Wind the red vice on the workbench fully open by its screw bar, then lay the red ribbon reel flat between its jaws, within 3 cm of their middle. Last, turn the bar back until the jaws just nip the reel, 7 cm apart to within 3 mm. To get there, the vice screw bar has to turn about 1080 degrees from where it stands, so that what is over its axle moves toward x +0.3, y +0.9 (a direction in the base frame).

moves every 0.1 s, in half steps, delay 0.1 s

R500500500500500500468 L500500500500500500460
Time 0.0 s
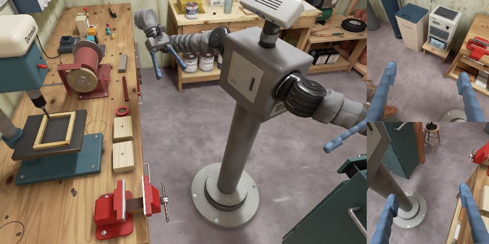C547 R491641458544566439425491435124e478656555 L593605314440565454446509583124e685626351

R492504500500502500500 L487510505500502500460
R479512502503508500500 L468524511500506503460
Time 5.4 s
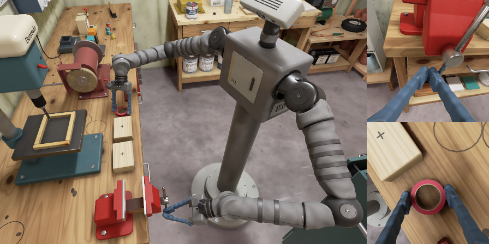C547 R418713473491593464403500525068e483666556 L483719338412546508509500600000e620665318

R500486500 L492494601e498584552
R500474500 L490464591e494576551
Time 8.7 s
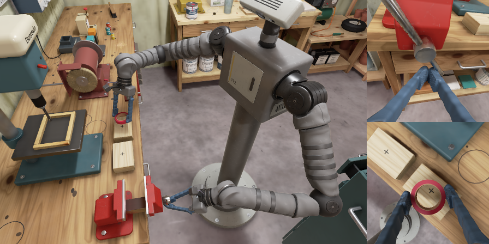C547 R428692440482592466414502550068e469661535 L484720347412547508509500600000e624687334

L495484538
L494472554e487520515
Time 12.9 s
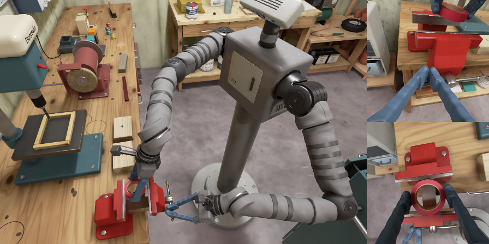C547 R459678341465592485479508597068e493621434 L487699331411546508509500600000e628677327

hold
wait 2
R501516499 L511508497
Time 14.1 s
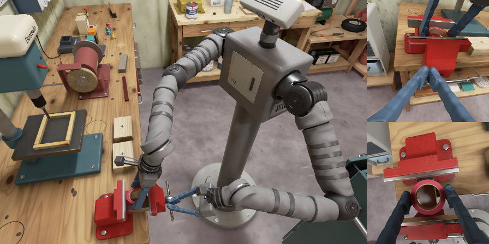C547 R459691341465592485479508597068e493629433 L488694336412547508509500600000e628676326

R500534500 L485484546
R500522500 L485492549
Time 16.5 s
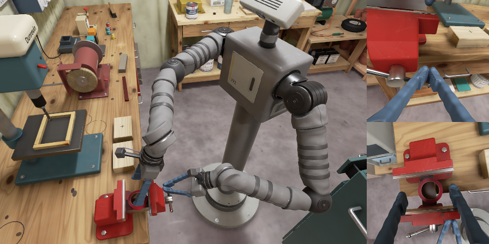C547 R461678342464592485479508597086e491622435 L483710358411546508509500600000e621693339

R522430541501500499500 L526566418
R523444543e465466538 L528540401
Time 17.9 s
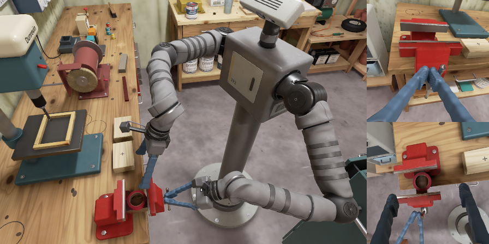C547 R467663351465592485479508597124e483611444 L485692341412547507508500600000e625674324

L475542599
L481568583
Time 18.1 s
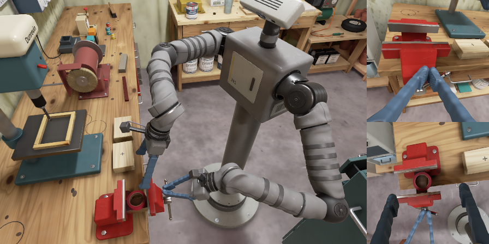C547 R467663351465592485479508597124e483611444 L483693349412547507508501600000e621678326

L490592559
L499606531e510546542
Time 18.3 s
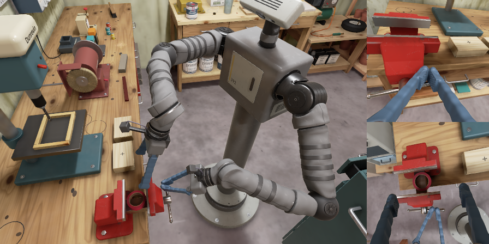C547 R466663351465592485479508597124e483611444 L481698355412547507508501600000e618684330

L507608498
L515608468
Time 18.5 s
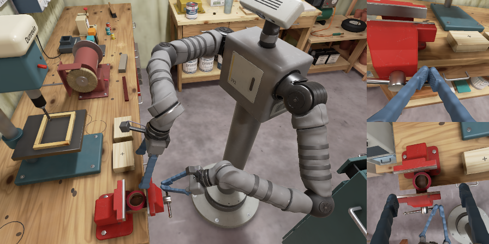C547 R467663352465592485479508597124e483611444 L481706358411546507508501600000e618689334

L523590439
L527570417
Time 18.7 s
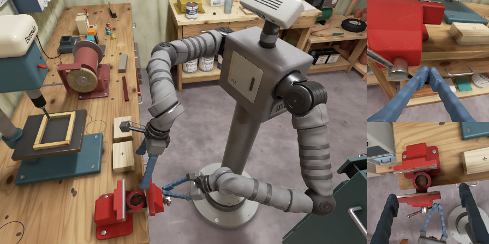C547 R467663352465592485479508597124e483611444 L482714355412546508509500600000e621690335

L526534400
L526506394
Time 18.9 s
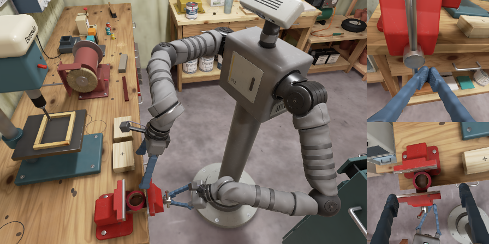C547 R467663352465592485479508597124e483611444 L484719349412546508509500600000e624688334

L519470396
L513442409e511412443
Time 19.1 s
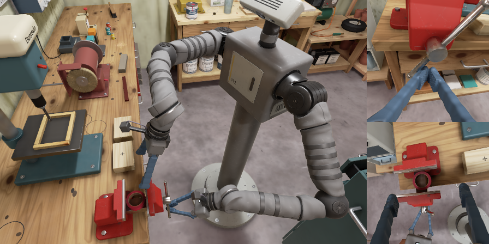C547 R467663351465592485479508597124e483611444 L486719341412547508509500600000e626683331

L507430433e508424453
L502430453e504442466
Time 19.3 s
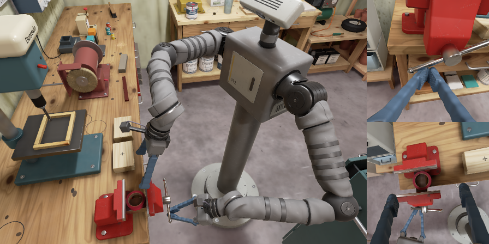C547 R467663351465592485479508597124e483611444 L488715334412547508509500600000e628676326

L499444477e500462479
L501458487
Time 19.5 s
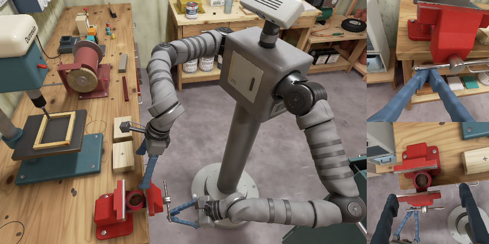C547 R467663351465592485479508597124e483611444 L488709331412547508509500600000e628671323

L516476488
L538492485
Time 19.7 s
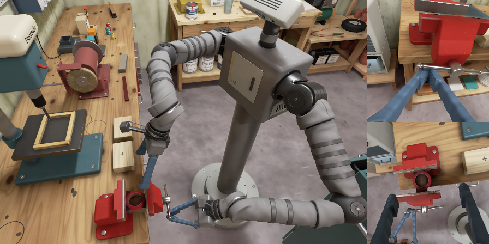C547 R467663351465592485479508597124e483611444 L488706330412547508509500600000e628668322

L567488488
L585470493
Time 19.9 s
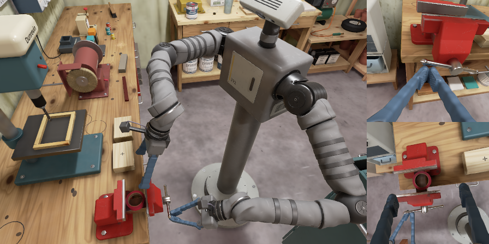C547 R467663351465592485479508597124e483611444 L491705328412547508508500600000e630666321

L586444497
L575430498500500500540
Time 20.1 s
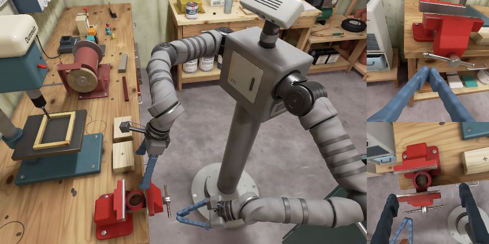C547 R467663351465592485479508597124e483611444 L499703328412547507508500600000e637660320

L558426499500500500540
L545432498500500500540
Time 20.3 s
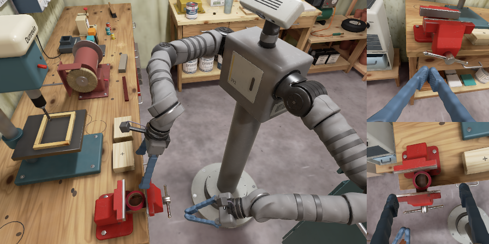C547 R467663351465592485479508597124e483611444 L505697327412547507508500600000e643650319

L535444500500500500540
L527456500500502500540
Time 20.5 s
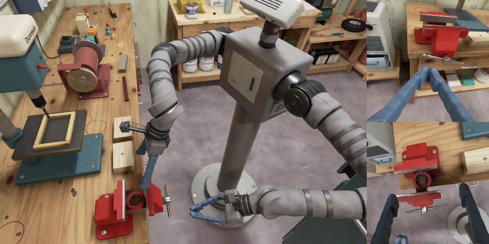C547 R467663351465592485479508597124e483611444 L509691327412547507508500600006e646639318

L517474502500502500540
L509486502500502500540
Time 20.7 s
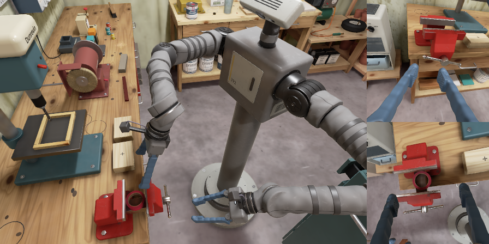C547 R467663351465592485479508597124e483611444 L511687327412547507508500600045e646629317

L504496501500500500540
L500500500500500500540
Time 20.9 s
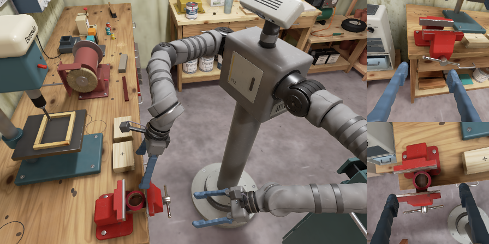C547 R467663351465592485479508597124e483611444 L511686327412547507508500600086e646624317

L500502500500500500528
hold
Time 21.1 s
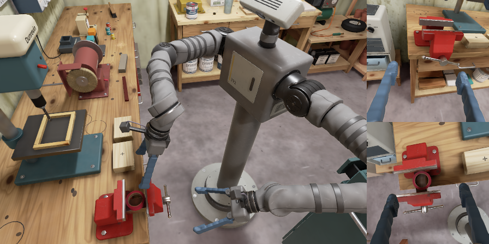C547 R467663351465592485479508597124e483611444 L511686328412547507508500600124e646624317

hold
hold
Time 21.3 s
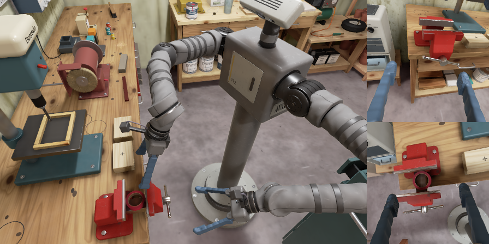C547 R467663351465592485479508597124e483611444 L511686328412547507509500600124e646624317

hold
hold
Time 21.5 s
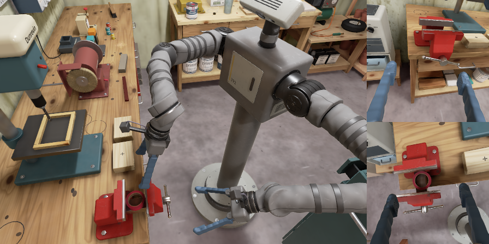C547 R467663351465592485479508597124e483611444 L511686327412547507509500600124e646624317

hold
hold
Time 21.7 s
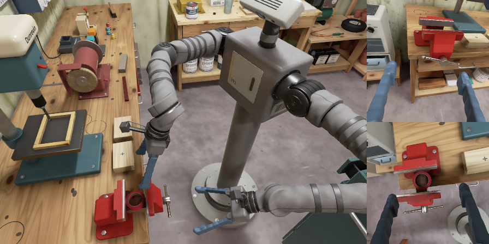C547 R467663351465592485479508597124e483611444 L511686327412547507509500600124e646624317

hold
hold
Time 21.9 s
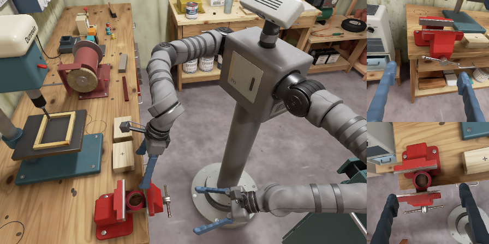C547 R467663351465592485479508597124e483611444 L511686327412547507509500600124e646624317

done
